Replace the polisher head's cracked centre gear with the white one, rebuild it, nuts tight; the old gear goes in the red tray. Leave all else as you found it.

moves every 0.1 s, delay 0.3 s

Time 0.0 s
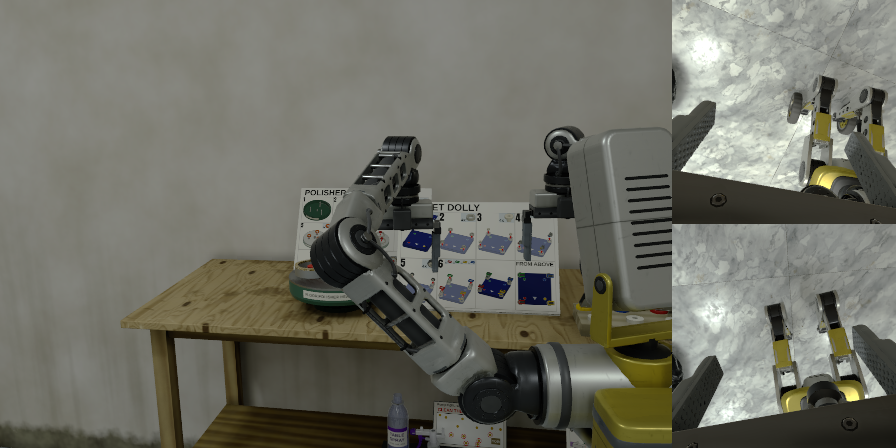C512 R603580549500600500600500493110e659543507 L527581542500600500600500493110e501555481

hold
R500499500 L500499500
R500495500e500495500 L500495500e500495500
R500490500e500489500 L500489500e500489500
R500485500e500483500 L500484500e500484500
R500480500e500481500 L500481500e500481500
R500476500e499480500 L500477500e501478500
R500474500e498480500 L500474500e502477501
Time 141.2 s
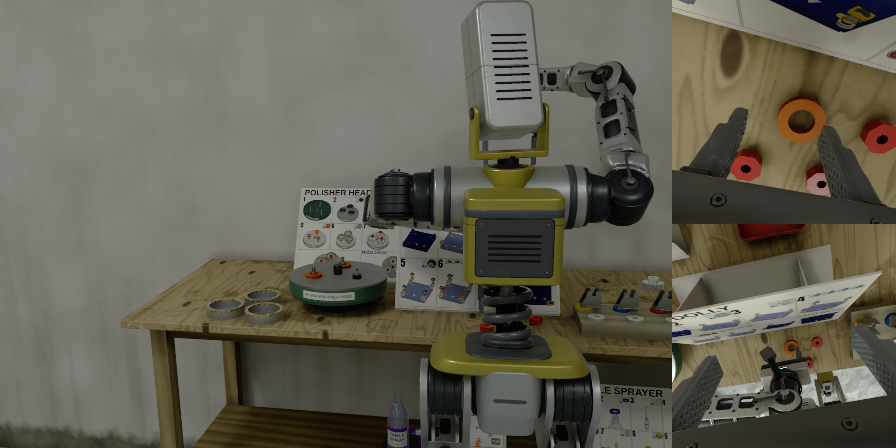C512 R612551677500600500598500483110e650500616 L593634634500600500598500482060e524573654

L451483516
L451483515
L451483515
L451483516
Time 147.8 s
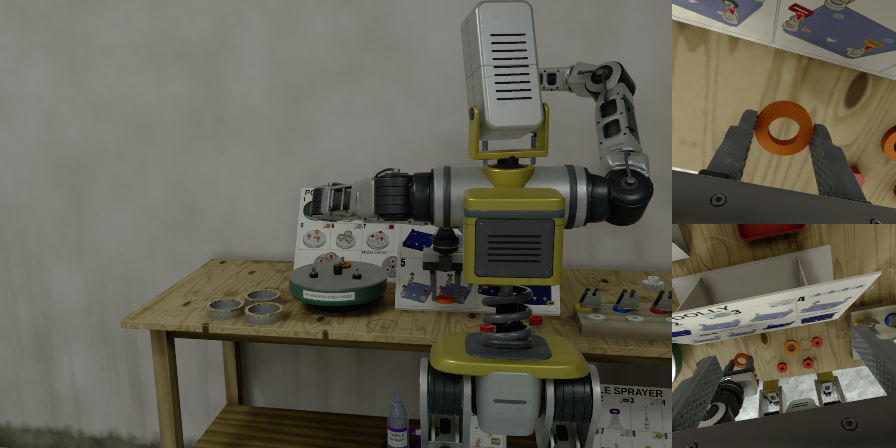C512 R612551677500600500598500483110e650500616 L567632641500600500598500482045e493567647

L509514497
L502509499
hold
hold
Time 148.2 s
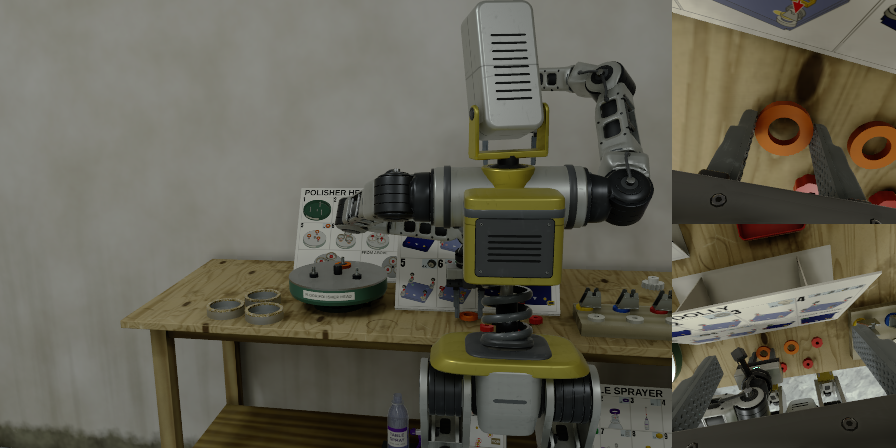C512 R612551677500600500598500483110e650500616 L579641637500600500598500482045e508576651

hold
L500500501500500500515
hold
L500500500
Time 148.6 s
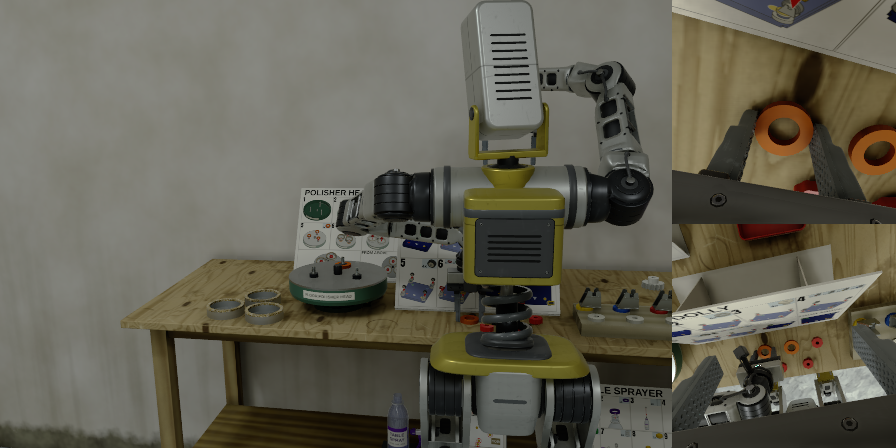C512 R612551677500600500598500483110e650500616 L579643636500600500598500482045e509577651

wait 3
L499492501
L497484502e497488503
L489478508
L480475514
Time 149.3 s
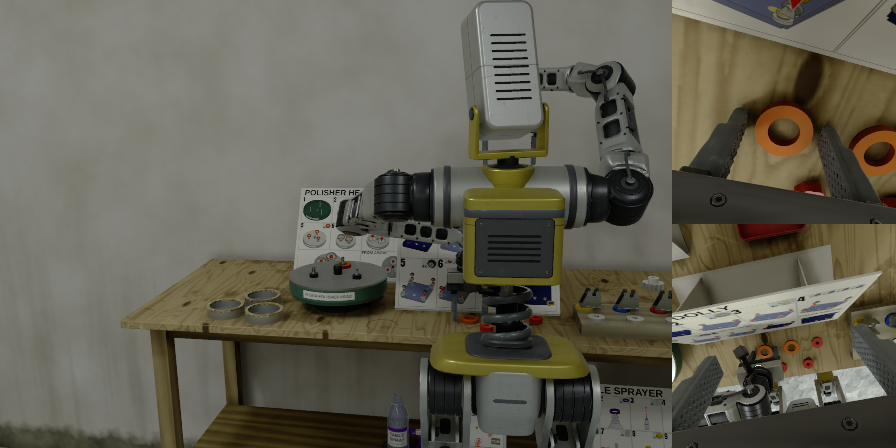C512 R612551677500600500598500483110e650500616 L579643637500600500598500482060e509577651

L471475521
L464477526
L461478528
L461479528
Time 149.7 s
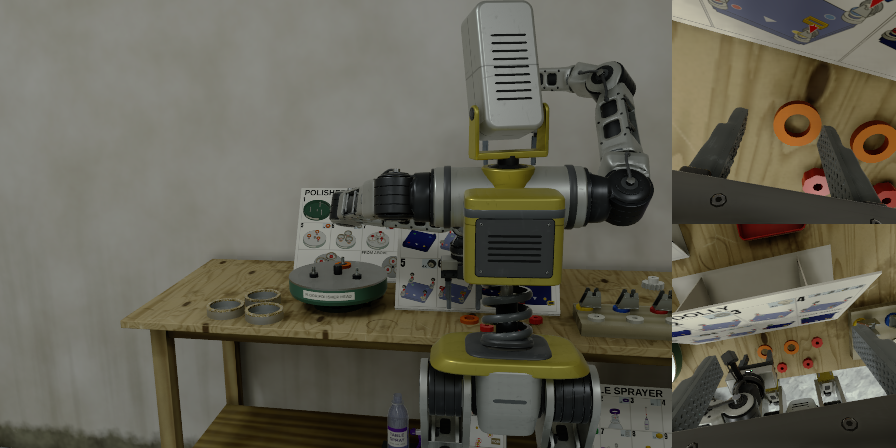C512 R612551677500600500598500483110e650500616 L574634640500600500598500482060e503570651

L461480529
L460479529
L460479529
L461479528e479486481
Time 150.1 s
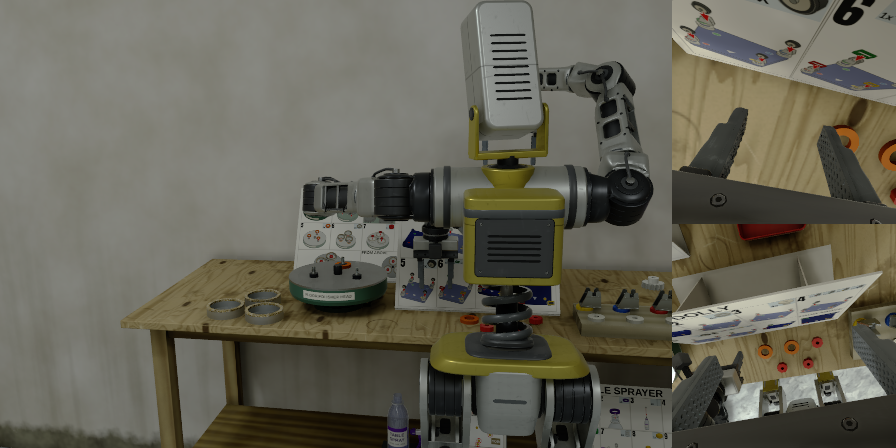C512 R612551677500600500598500483110e650500616 L558624652501600500598499482060e486563643

L461480528e483487483
L460482529
L459486530
L458490530
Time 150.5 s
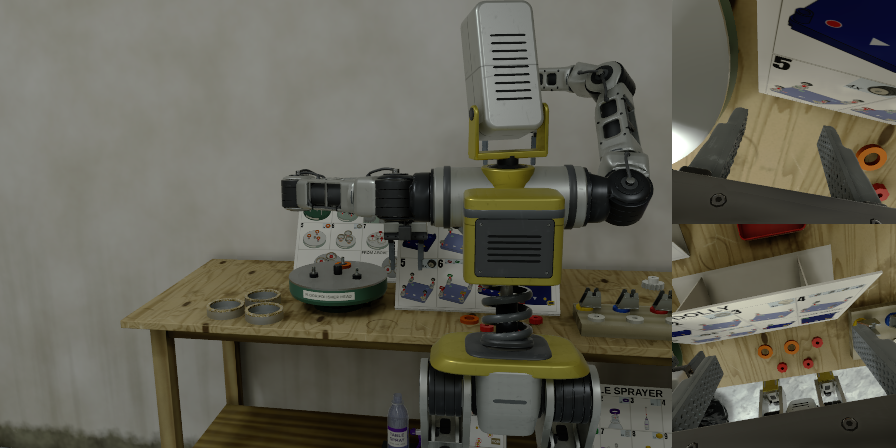C512 R612551677500600500598500483110e650500616 L540614665501600500598499482060e475557634

L458493531
L458496530
L460499528
L464502526
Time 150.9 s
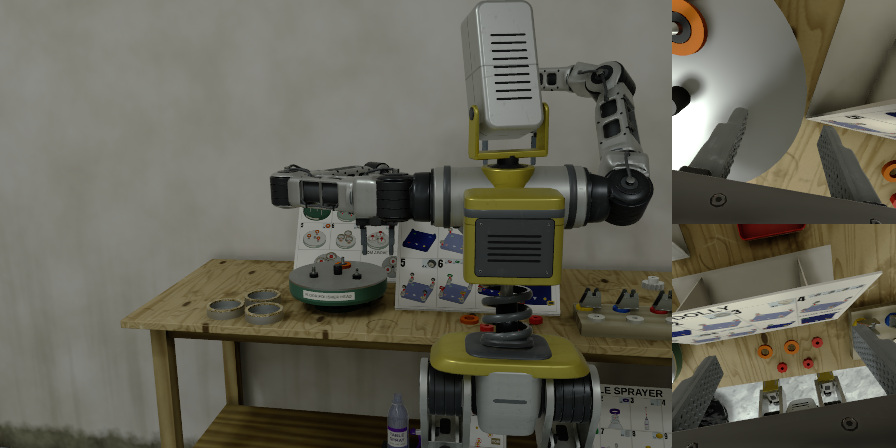C512 R612551677500600500598500483110e650500616 L523608678501600500598499482060e470554629

L474506520
L485509512
L493506505
hold
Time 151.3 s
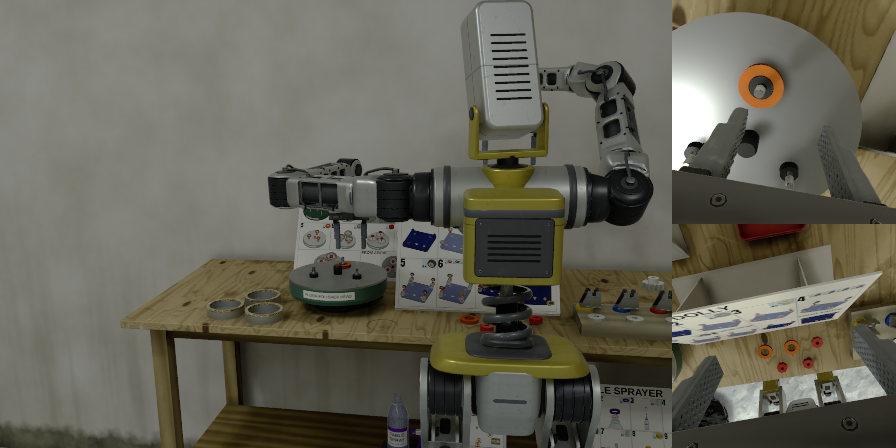C512 R612551677500600500598500483110e650500616 L505607690501600499598499482060e469554628

hold
hold
L501505500
L501510500
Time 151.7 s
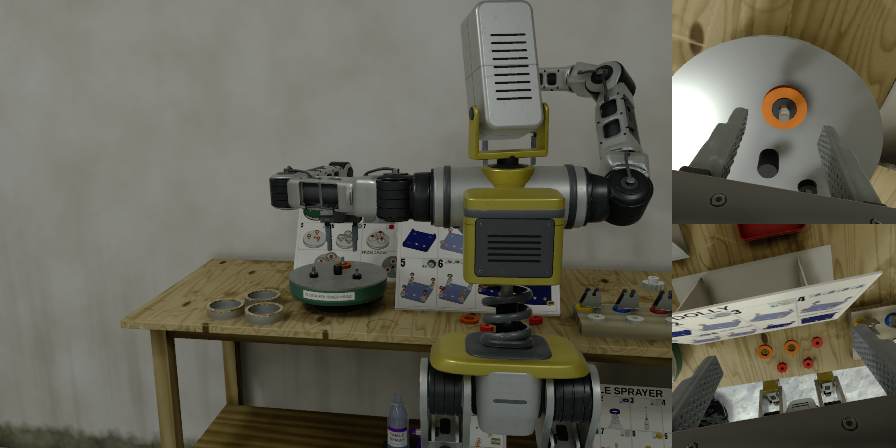C512 R612551677500600500598500483110e650500616 L501609694500600500598500482060e470555629

L500515500e500501500
L500518500e500500500
L500517500e501504501
L500515500e501506501
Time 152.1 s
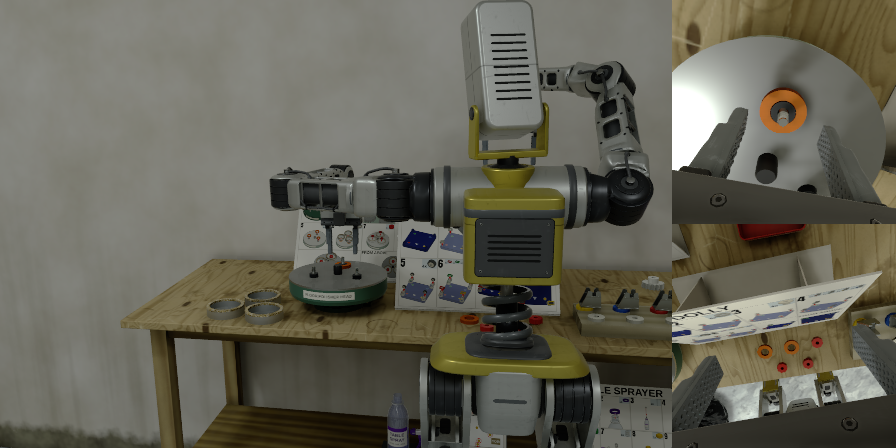C512 R612551677500600500598500483110e650500616 L501612694500600500598500482060e470556629

L500512500e501504501
L500508500e500501500
hold
L500500500
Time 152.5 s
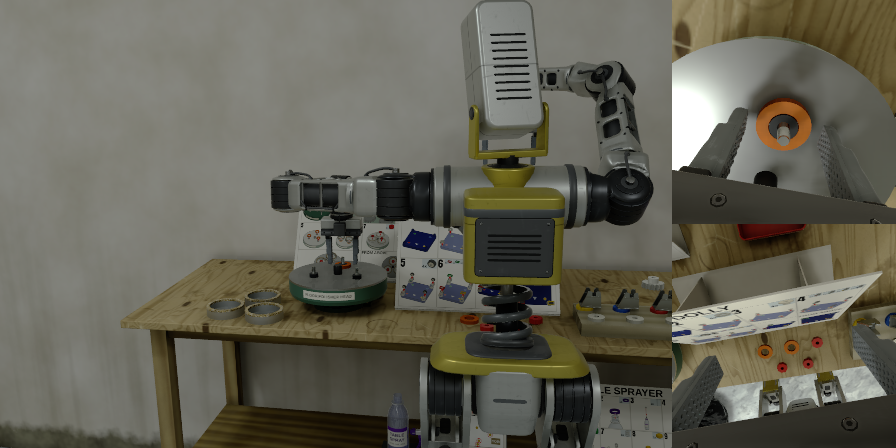C512 R612551677500600500598500483110e650500616 L501619694500600500598500482060e470557629

hold
hold
L500501500500500500481
hold
L500500500
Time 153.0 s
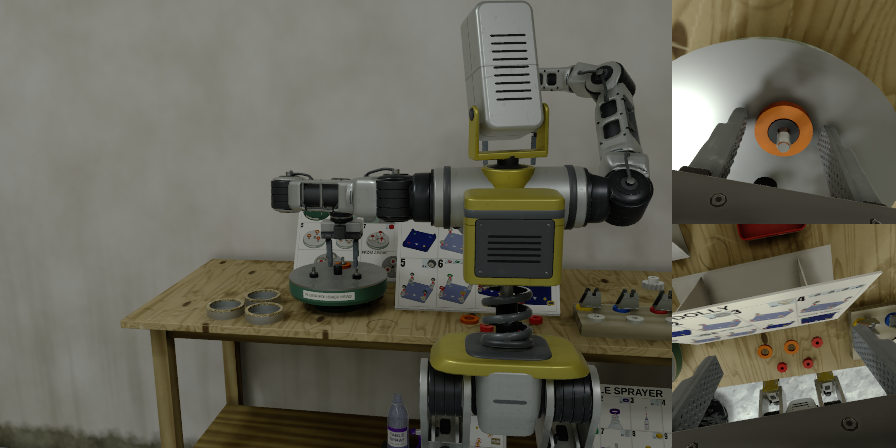C512 R612551677500600500598500483110e650501616 L501621694500600500598500482060e470557629

hold
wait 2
L500494500
L500487500
L500481500
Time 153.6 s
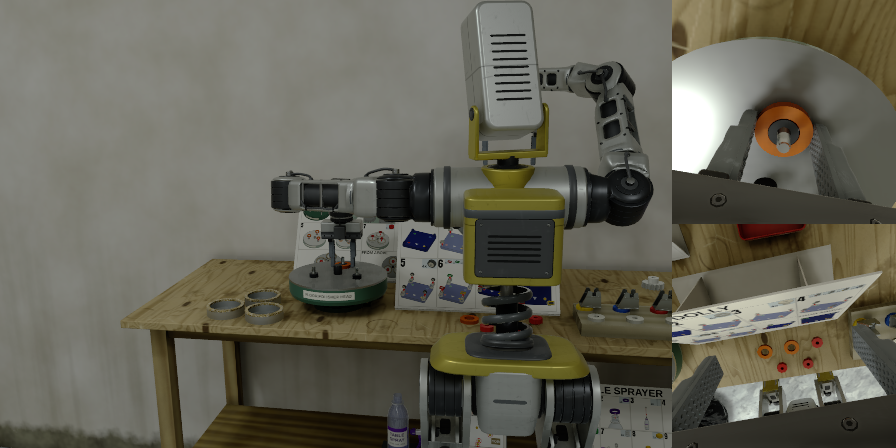C512 R612551677500600500598500483110e650501616 L501621694500600500598500482045e470557629

L501477499
L504477496
L509481492
L520490483
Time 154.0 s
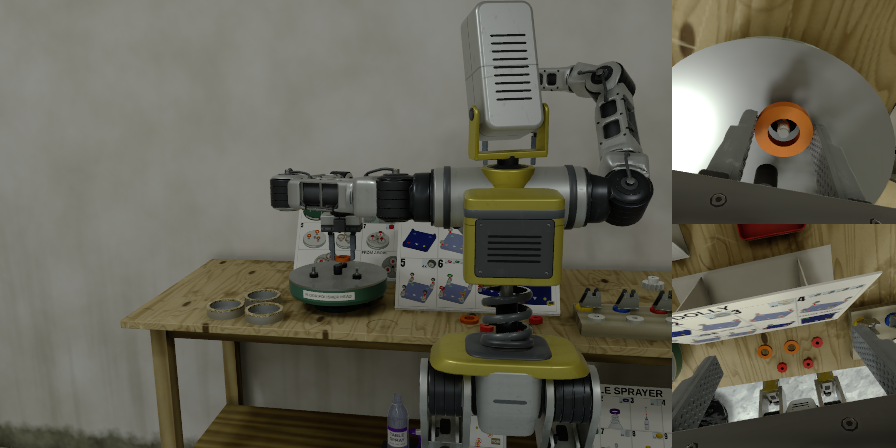C512 R612551677500600500598500483110e650501616 L501615694500600500598500482045e470556629

L530498474
L535505468
L538509466
L539511465
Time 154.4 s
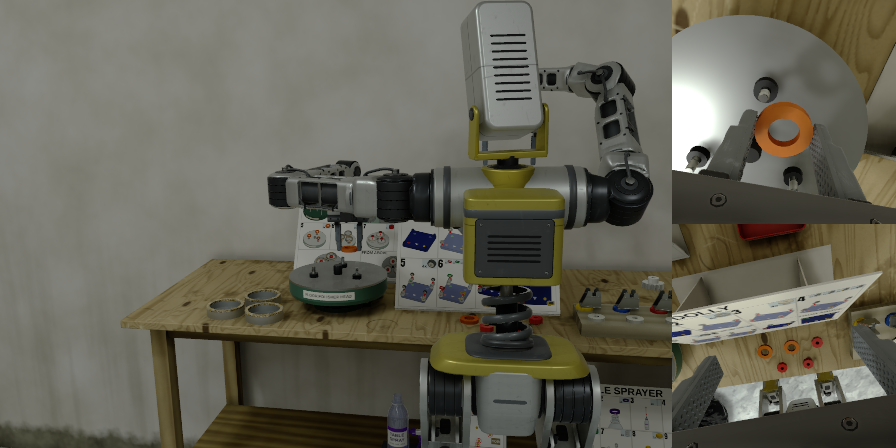C512 R612551677500600500598500483110e650501616 L508608688500600500598500482045e469554627

L540511465e504499506
L539511465e507500509
L539512466
L537518466
